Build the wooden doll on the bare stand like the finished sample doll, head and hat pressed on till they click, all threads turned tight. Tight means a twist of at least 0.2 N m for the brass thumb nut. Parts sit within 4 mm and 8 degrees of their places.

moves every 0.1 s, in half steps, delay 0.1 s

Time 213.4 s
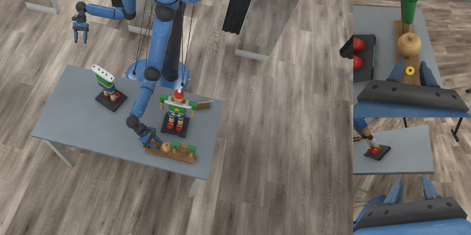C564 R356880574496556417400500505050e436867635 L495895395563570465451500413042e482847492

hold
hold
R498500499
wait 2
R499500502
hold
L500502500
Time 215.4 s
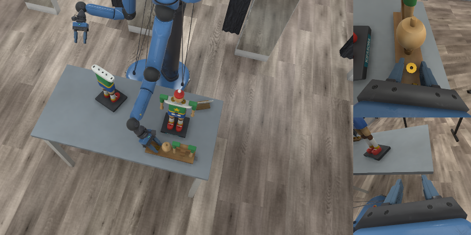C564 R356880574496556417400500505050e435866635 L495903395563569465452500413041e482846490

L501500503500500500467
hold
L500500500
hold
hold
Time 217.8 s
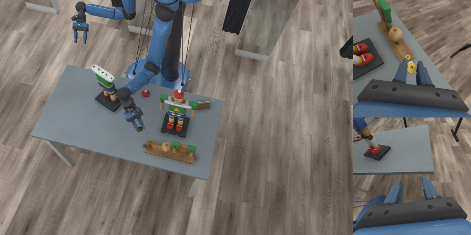C564 R356880574496556417400500505050e435866635 L464866414534573441414500449026e479857511

L419422552500530500500
L417422553498526499500
L415426557496522499500
L414430559494520498500
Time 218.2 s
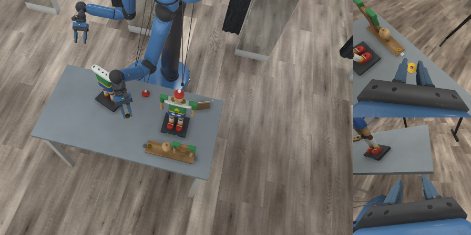C564 R356880574496556417400500505050e435866635 L447849426521573435405499469026e472856513

L413438562491518496500
L410444564488514497500
L409452567486512497500
L407458571486512499500
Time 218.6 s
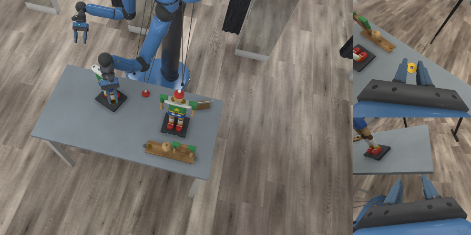C564 R356880574496556417400500505050e435866635 L427836440514567427402500481026e462853518

L408468575487512499500
L408478575490510498500
L407488577494512500500
L406496579496512500500
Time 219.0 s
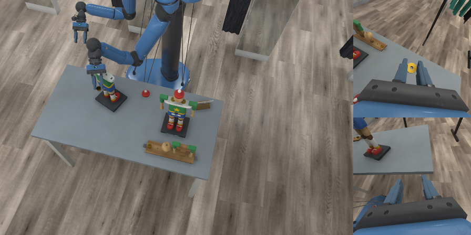C564 R356880574496556417400500505050e435866635 L407830456509560420401500489026e452851527

L408500582498512499500
L408506582500514500500
L408510582502514501500
L409516582504514500500
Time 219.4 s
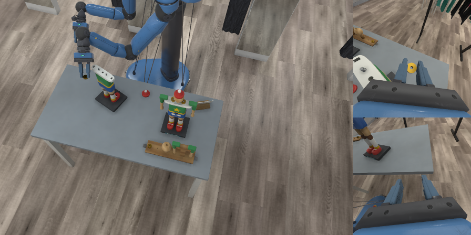C564 R356880574496556417400500505050e435866635 L386830474501559419400500499026e444847535

L411518585506516500500
L411522585508516501500
L411524583509516499500
L414524582511516500500
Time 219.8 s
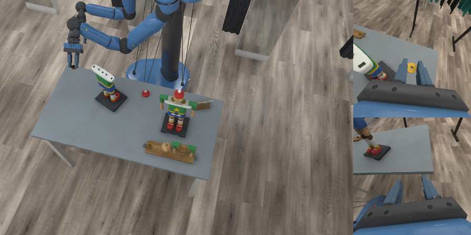C564 R356880574496556417400500505050e435866635 L366835493493562422400500510026e436841543

L423524575511516500500
L434522564509514499500
L448516550509510499500
L462512537506508500500
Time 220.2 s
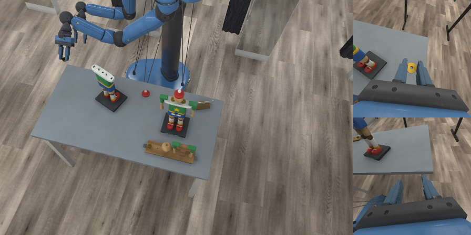C564 R356880574496556417400500505050e435866635 L350840509485567428402501520026e430834549

L479506520
hold
L503500499
hold
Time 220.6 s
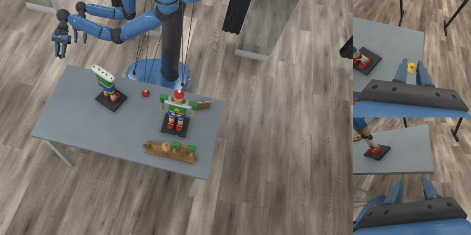C564 R356880574496556417400500505050e435866635 L346841513483569429403500523026e429833550

R500498500 L501498498
R500488500e498490499 L500488500e498488499
R500472500e500474500 L500474500e500472500
R500458500e500460500 L502458501e498460499
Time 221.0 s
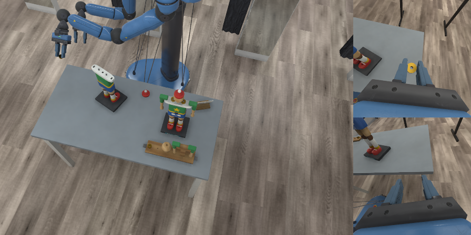C564 R356878574496556417400500505050e435864635 L346839513483569429403500523026e429830550

R502452501e498458499 L502450501e498454499
R502450501e498458499 L502450501e498454499
R500458500e500458500 L500458500e500458500
R500472500e502460501 L500470500e503464499
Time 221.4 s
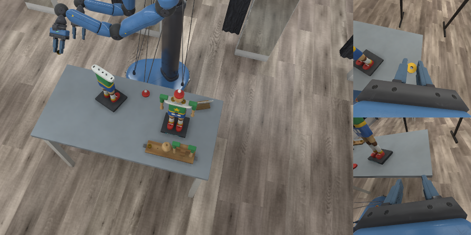C564 R356868574496556417400500505050e435854635 L346829513483569429403500523026e429820550

R501488498
hold
R500500500
hold
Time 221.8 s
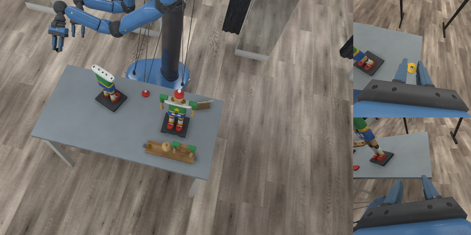C564 R356866574496556417400500505050e435852635 L346827513483569429403500523026e429818550

hold
hold
B498505503
B494514509
L503498497 B490524515
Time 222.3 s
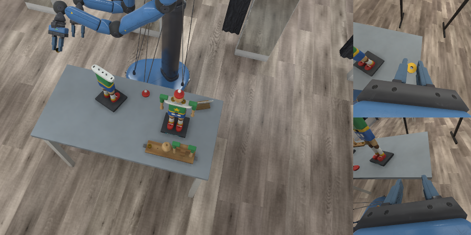C564 R356866574496555417400500505050e436852634 L347827512484569429403500522026e430818549

L509496493502500501500 B487533520
B483540524
B481545527
L503498499 B479548530
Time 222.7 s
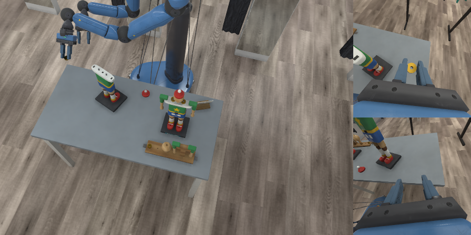C564 R373866555502556417400500498050e450852619 L368827493489569429401500516026e451818534

B478549531
B478549530
B480547529
B482543527
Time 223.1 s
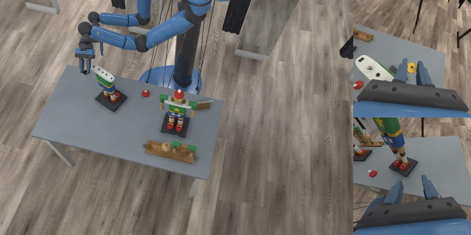C564 R399866532510556417401500489050e469852603 L399826470495569428400500506026e478818518

B484538524
B487531520
B490523515
B494514509
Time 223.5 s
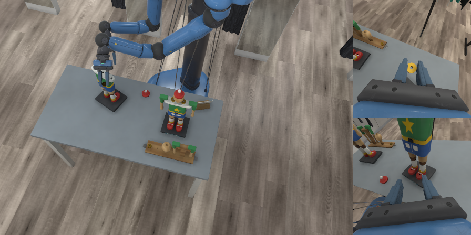C564 R419865516515556418402500482050e482852594 L423826454500569428400500500026e496818509

hold
hold
hold
hold
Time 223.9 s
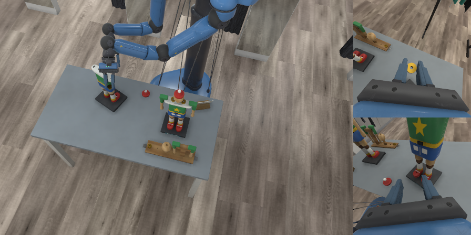C564 R421866515516556418402500481050e483852593 L426826453501569428400500499026e497818509

hold
hold
hold
hold
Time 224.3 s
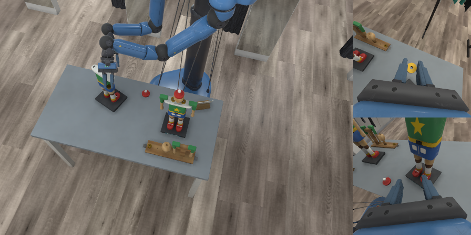C564 R421865515516556418402500481050e483852593 L426826452501569428400500498026e497818509

hold
hold
L488492516
L474484536
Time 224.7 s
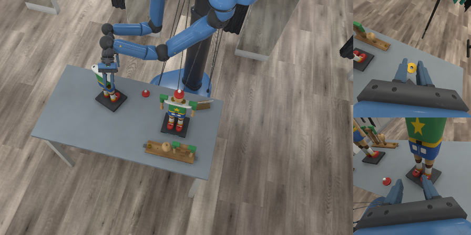C564 R421866515516556418402500481050e483852593 L426826453501569428400500498026e497818509

L460480555
L451480568
L446480582
L448484586
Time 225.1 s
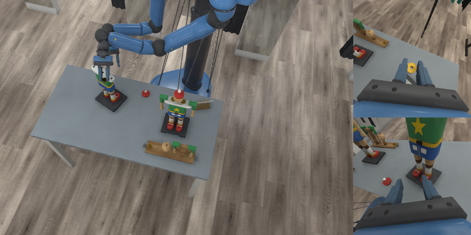C564 R421866515516556418402500481050e483852593 L417822466501569428400500498026e489808516

L459488579
L471492565
L483504544
L490516527
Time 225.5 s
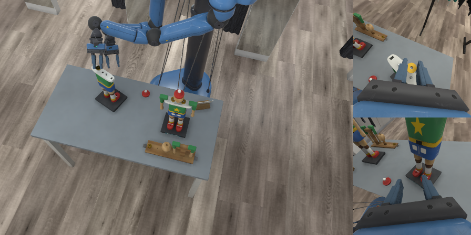C564 R421866515516556418402500481050e483852593 L409820480501569428400500498026e485801522

L495524514
L499526504
L501518498
L501506498
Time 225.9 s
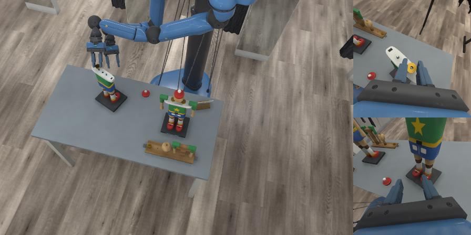C564 R421866515516556418402500481050e483852593 L407826484501569428400500498026e485801524

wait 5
L502498501
hold
hold
hold
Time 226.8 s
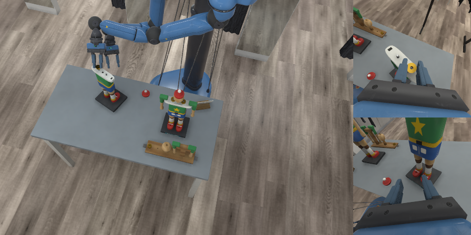C564 R421866515516556418402500481050e483852593 L408826484501569428400500498026e485801524

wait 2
L501502498
L501506498
L500508500
L500508500
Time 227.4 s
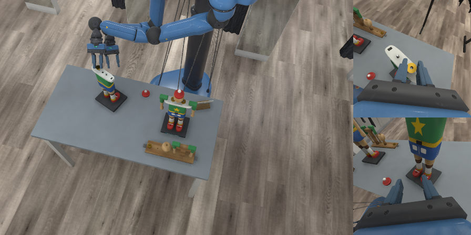C564 R421866515516556418402500481050e483852593 L408827484501569428400500498026e485801524

L500508500
L502508501
L502506501
hold
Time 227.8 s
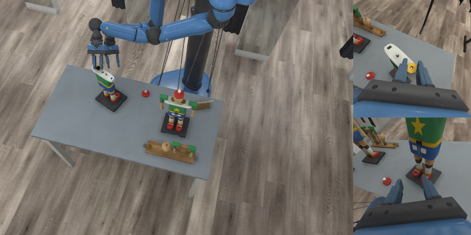C564 R421866515516556418402500481050e483852593 L407829484501569428400500498026e486802524

L502502501500500500500
hold
hold
L500500500
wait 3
L502500501500500500513
L502502501504500498500
L502504501523500499500
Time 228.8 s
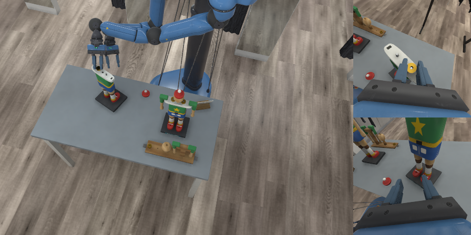C564 R421866515516556418402500481050e483852593 L407829484501570428400500498028e486801524

L502506501543500501500
L500504503553500501500
L500504503554500500500
L499504504553500501500
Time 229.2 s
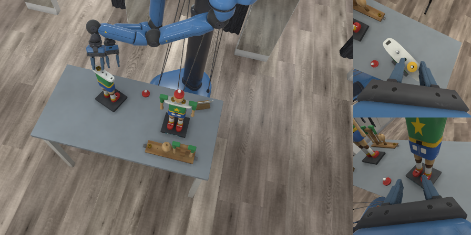C564 R421866515516556418402500481050e483852593 L408830485501591458400500499039e484798516

L500506507553500501500
L501506508553500501500
L500504507549500500500
L499502504532500500500
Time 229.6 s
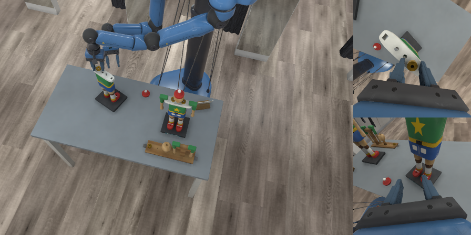C564 R421866515516556418402500481050e483852593 L408832486500600495400500499039e483792505

hold
hold
hold
hold
